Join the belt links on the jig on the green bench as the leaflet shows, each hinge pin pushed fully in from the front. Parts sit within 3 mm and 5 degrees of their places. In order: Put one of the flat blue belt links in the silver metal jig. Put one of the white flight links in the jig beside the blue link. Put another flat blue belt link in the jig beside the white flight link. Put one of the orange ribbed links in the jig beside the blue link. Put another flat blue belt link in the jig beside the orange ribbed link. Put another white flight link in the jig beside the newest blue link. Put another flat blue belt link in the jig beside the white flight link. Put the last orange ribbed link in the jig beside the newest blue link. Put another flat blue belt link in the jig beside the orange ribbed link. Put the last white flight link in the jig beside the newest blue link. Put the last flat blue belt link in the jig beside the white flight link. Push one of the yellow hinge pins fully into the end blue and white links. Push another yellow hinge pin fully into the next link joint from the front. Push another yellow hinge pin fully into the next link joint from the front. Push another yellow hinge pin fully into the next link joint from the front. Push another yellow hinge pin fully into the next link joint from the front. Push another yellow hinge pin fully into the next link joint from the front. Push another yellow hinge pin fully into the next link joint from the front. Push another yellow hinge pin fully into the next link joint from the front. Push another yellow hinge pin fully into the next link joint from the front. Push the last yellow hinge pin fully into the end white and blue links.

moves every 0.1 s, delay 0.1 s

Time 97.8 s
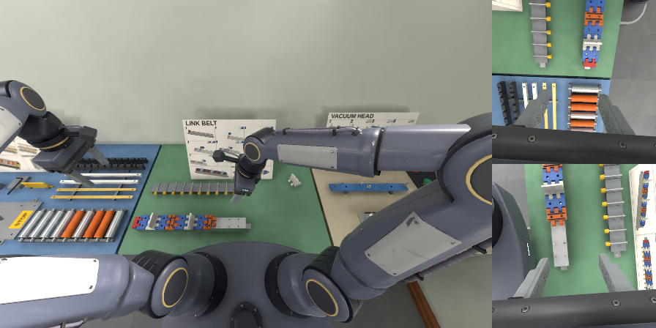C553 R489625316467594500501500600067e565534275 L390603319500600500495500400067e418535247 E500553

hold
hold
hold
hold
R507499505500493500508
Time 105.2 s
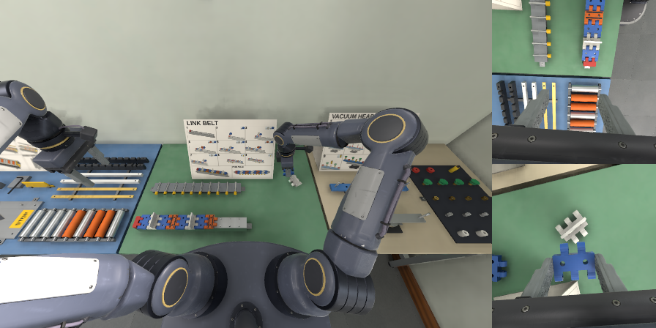C553 R545663358525597497487501401055e574560313 L390603320500600500495500400067e418535247 E500553

R454500465
R454500464499498501500
R454500464499498501500
R454500465500497500500
R455499466500497500500
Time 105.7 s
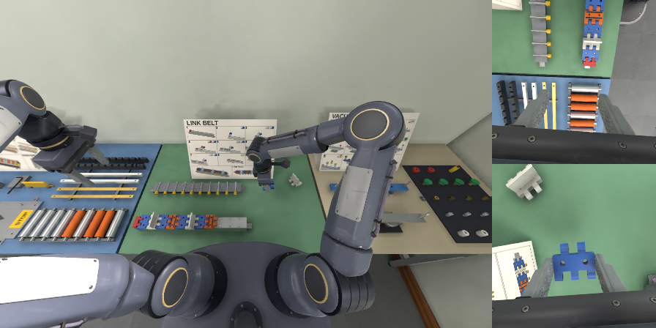C553 R520663340525597498491500400055e561557315 L390603320500600500495500400067e418535247 E500553

R454499464
R456500465500498501500
R455500465500497501500e465504504
R454499465e463506503
R455500465499498500500
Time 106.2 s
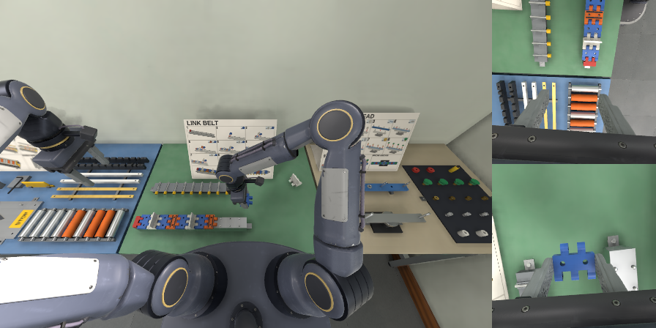C553 R495663321524597499495500400055e542558317 L390603320500600500495500400067e419535247 E500553

R455501465500497500500
R459501468
R464502472500498501500
R475506479
R487509488
